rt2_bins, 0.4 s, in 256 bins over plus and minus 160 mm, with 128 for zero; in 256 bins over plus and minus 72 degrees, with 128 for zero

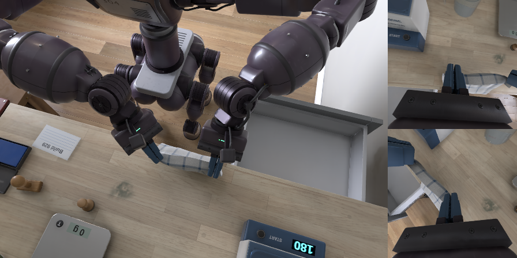R 653 258 1048, 35 57 -74, 84 -54 -1, 2. L 647 403 1056, 67 -3 -74, -3 -100 0, 2. Camera 813 417 1625, -40 -14 -91, -29 96 -2

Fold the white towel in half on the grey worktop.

0 182 127 103 128 128 128 255 182 126 101 127 129 128 255
